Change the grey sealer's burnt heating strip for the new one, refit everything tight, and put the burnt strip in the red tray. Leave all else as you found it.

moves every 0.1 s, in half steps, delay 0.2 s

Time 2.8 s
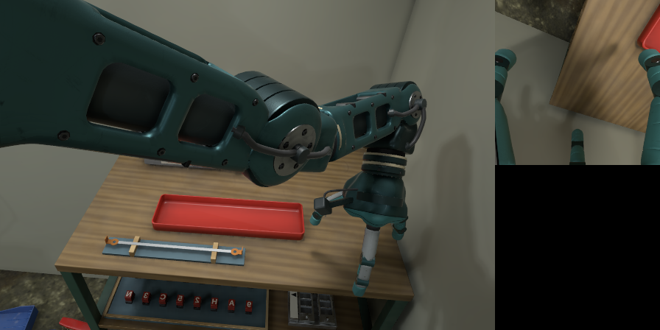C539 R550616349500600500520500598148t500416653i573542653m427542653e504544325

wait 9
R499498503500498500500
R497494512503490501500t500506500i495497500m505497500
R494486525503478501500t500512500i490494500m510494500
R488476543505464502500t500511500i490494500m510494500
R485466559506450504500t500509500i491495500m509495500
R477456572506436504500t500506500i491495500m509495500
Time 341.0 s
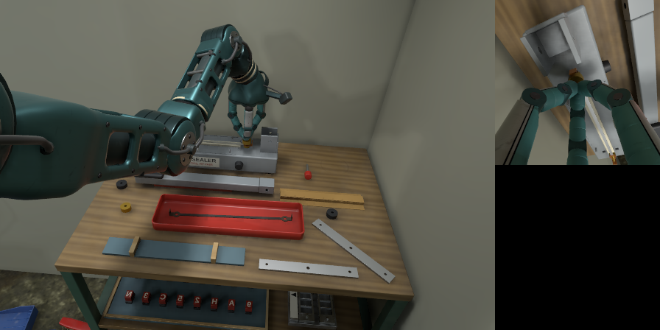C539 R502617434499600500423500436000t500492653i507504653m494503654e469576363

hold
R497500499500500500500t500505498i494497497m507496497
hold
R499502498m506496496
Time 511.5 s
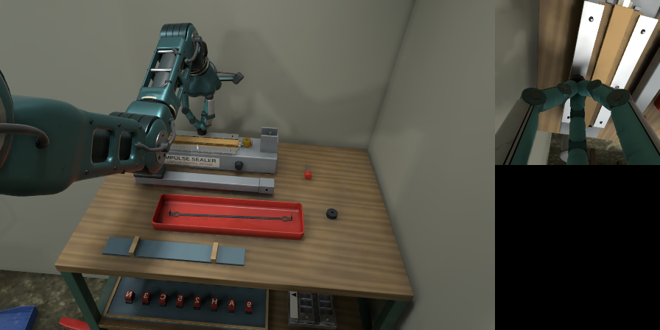C539 R474617444500600501462500408000t500492653i507504654m493504654e458578364

R499532498498550501500i494496496m506496496
R499530498496594502500
R498530501496618502500t500508496i491495495m509495495
R498526501496616500500
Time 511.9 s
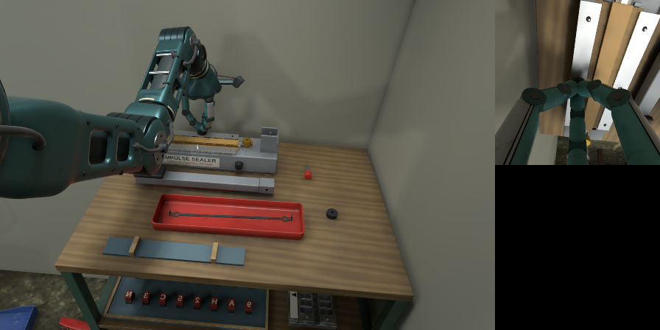C539 R474619444500600502450501414000t500492653i506503653m494504653e457577365

R498508501497576499500
R500490500497524499500
R500488500498458501500i490494495m510494495
R499490498500406500500t500508497
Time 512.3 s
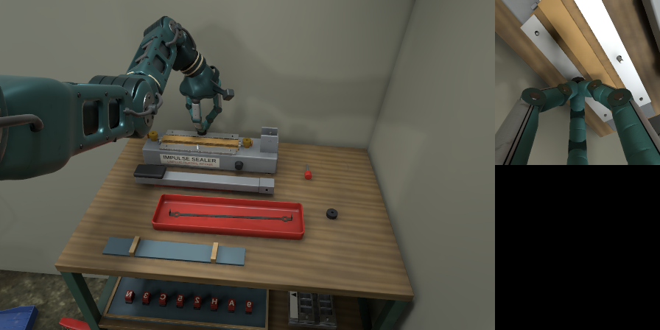C539 R474619444500600501405500469000t500493653i506504653m494504653e453566373

R499494494500382500500
R501498497502386499500
R503520501502426499500
R503538503500478500500i491495495m509495495
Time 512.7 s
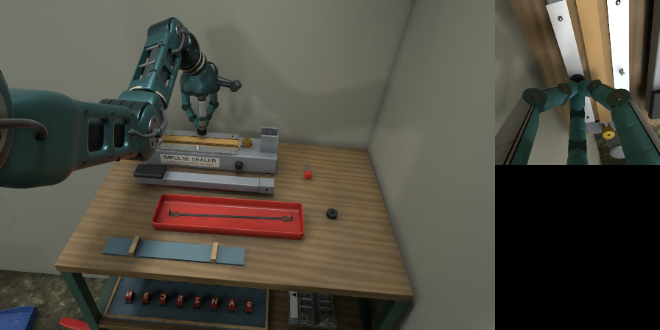C539 R474617444500600500434500425000t500493653i506504653m494504654e455575367

R500532500498544501500
R499530498498594501500m509495495
R499530498496620502500i491495495
R500526500496618502500i490494495
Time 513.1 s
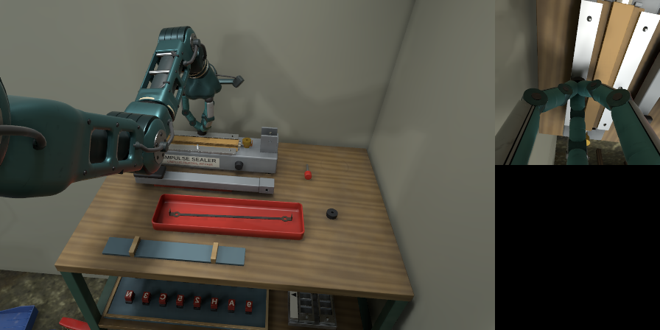C539 R474619444500600502450501413000t500493653i506504653m494504653e457577365

R500508500496578500500m510494495
R500492500497524499500
R497488499497460499500i491495495m509495495
R499490498500408500500t500507497i492496496m508496496
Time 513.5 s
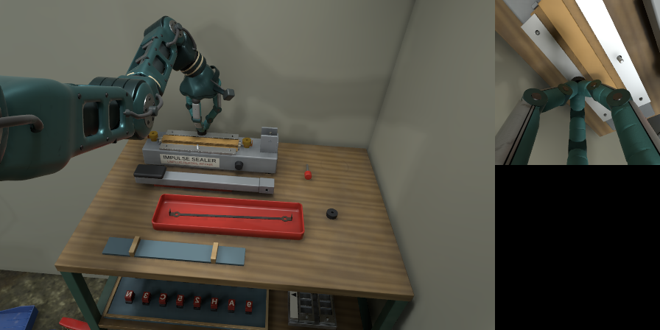C539 R474619444500600501405500468000t500493653i506504653m494504653e453566372

R502494495500382500500t500506497
R503500497502384499500
R503520501502426499500i493496496m507496496
R502538504502480499500
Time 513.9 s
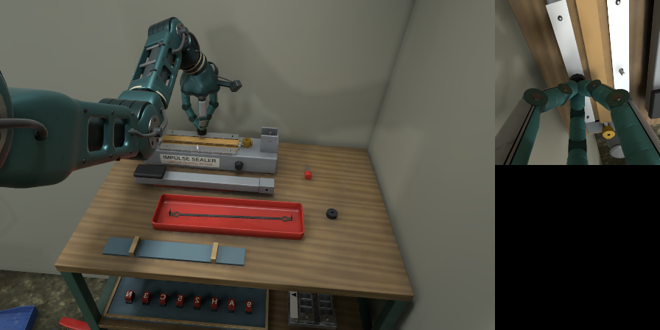C539 R474617444499600500434499425000t500493654i507504654m494504654e455575367

R500530500498544501500
R498530496496594502500t500508496i491495495m509495495
R497530499496620502500i490494495m510494495
R498526501496618502500
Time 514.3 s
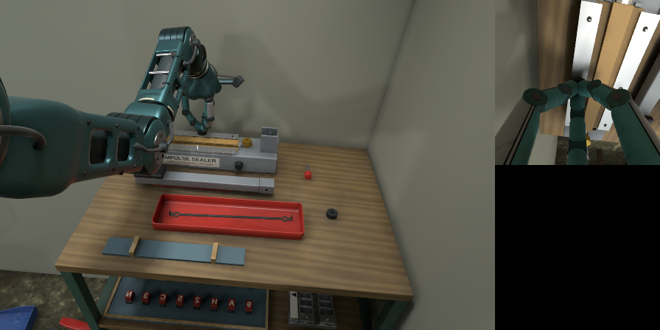C539 R474619444500600502450502413000t500493654i506504653m494504653e457577365

R498508501497576499500
R498492501497524499500
R498488501497460499500i491495495m509495495
R499490498500408500500t500507497i492495496m508495496
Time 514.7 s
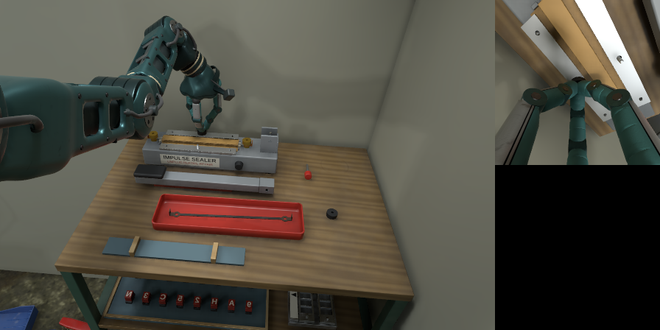C539 R474619444500600501405500468000t500493653i506504653m494503654e453566372

R501494493500384500500
R505500496501386497500i492496496
R503520501501426497500t500506497i493496496m507496496
R501538502500478500500i494496496m506496496
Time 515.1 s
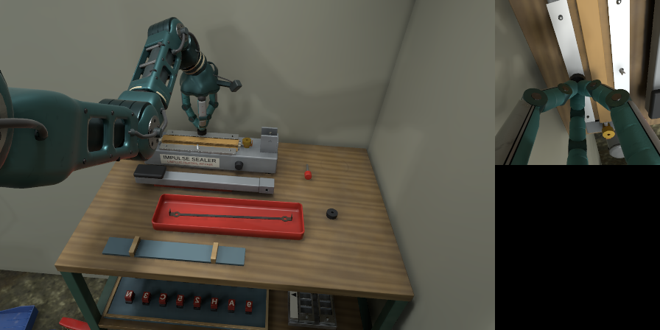C539 R474617444499600500434499425000t500492654i507504654m494504654e455575367

R500532500499544503500t500505498i495497497m505497497
R499530498497594503500t500507497i493496496m507496496
R497530499496620502500t500508496i491495495m509495495
R498526501496618500500
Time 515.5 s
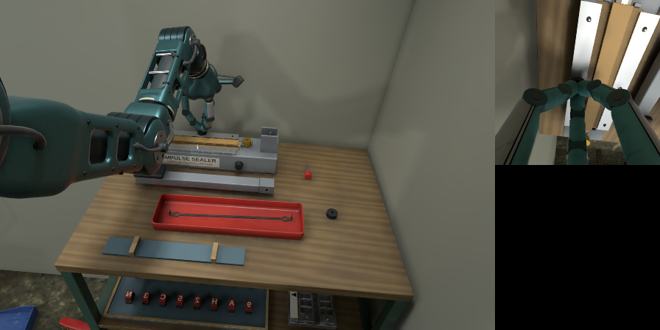C539 R474619444500600502450502413000t500493654i506504653m494504653e457577365

R498508501497578499500t500508496i490494495m510494495
R499492498497524499500
R499488498497458499500
R499490498500408500500t500507497i491495495m509495495
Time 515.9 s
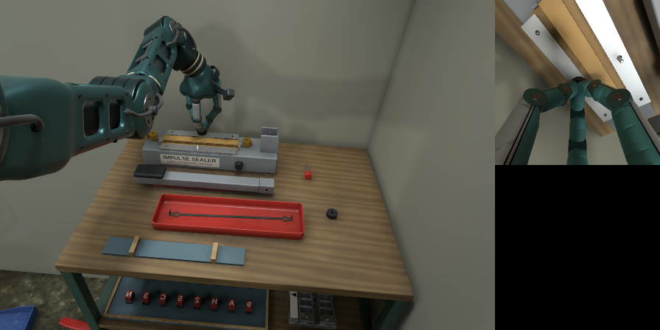C539 R474619444500600501405500468000t500493653i506504653m494504653e453566372

R500494496500384500500m508495496
R503500497501386497500i492495496
R503520501502426499500t500506497i493496496m507496496
R502538504500478500500
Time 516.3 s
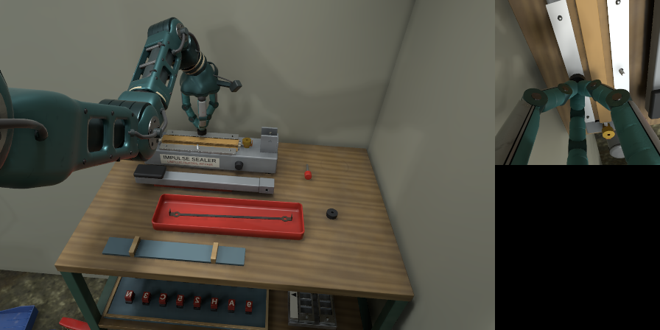C539 R474617444499600500434500425000t500493654i506504654m494504654e455575367

R500532500498544501500i493496496
R499530498496594502500t500507496i491495495m509495495
R499530498496620502500t500508496i490494495
R500526500496618502500m510494495
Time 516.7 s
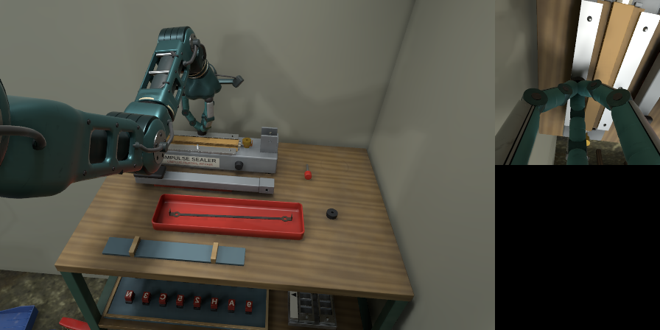C539 R474619444500600502451502413000t500493654i506504653m494504653e457577365

R500508500497578499500
R500492500497524499500t500508496
R498488501497458499500m509495495
R499490498500408500500t500507497i491495495m508495495
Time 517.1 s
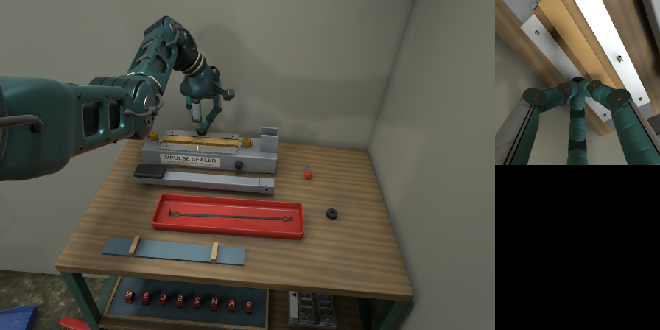C539 R474619444500600501405500468000t500493653i506504653m494504654e453566372

R502494495500384500500
R503500497501386497500i492495495
R503520501501426497500
R501538502500478500500
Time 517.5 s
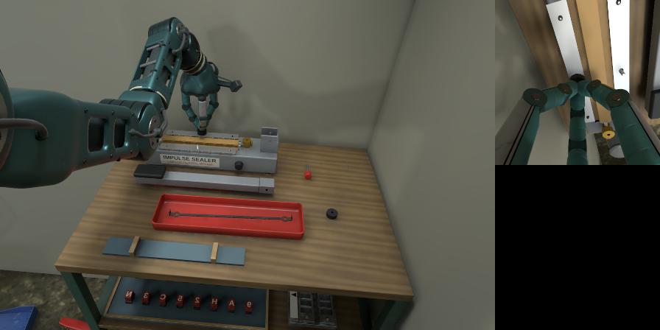C539 R474617444499600500434499425000t500492654i506504654m494504654e455575367

R500532500499544503500t500505498i494497497m506497497
R499530498498596501500t500508496i490494495m509495495
R497530499496620502500
R498526501496618502500
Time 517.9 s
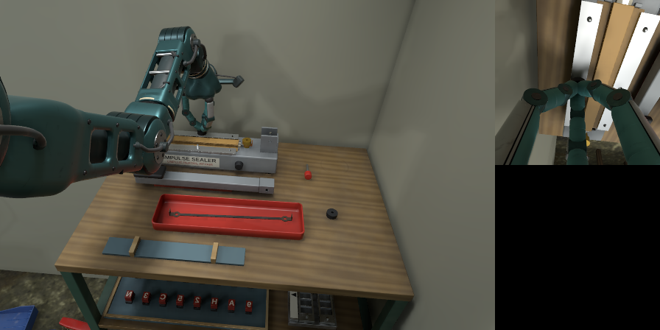C539 R474619444500600502451501413000t500493654i506504653m494504653e457577365

R498508501498578501500m510494495
R498492501497524499500
R498488501497458499500i491495495m509495495
R499490498499408498500t500507496i492495495m508495495
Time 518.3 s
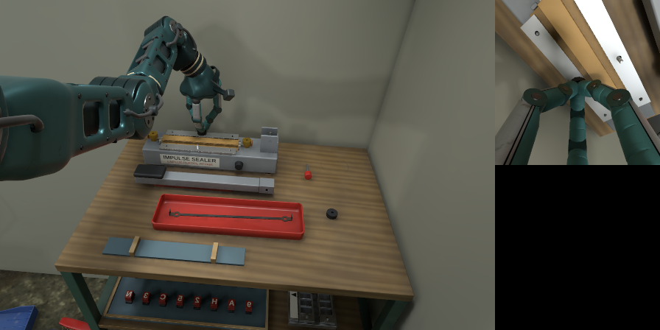C539 R474619444500600502405500468000t500493653i506504653m494504653e453566372

R501496493500384500500t500507497
R503496497502386499500
R503498501502426499500i491495495m509495495
R502502504502470499500
